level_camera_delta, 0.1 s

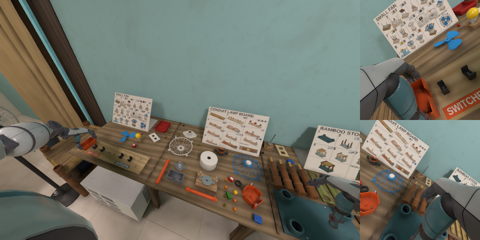R 553 530 186, 1 100 0, 34 0 94, 119, tips 21 -14 152, 30 130 154, 6 130 154. L -723 698 649, -1 100 1, -33 0 -94, 93, tips 21 0 153, 34 -114 154, 9 -114 154. Base. Camera 1550, 0 60 80, 100 0 0

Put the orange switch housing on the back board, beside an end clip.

R500500500t500500500i500500500m500500500 L500502500500500500501t500500500i500500500m500499500 B500500500
